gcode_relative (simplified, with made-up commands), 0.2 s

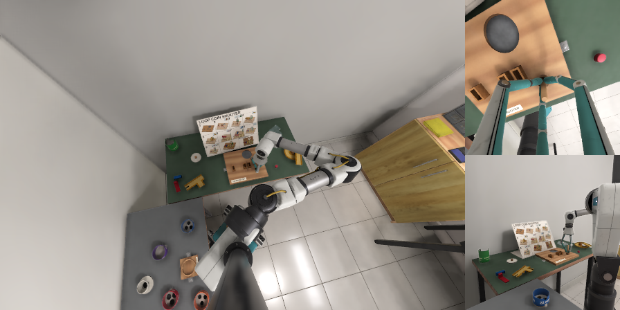R 185 -455 42, 0 -1 -100, -100 -1 0, 5, tips 0 -6 198, 8 4 199, -10 6 199. Base. Head -48 64. Camera 48 -54 1049, 29 -32 -90, -74 -67 0

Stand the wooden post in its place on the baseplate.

G91 G1 X0.0 Y0.1 Z-2.0 A0.0 B0.0 C0.0 S0.0
M100 (index) -0.5 1.0 0.4
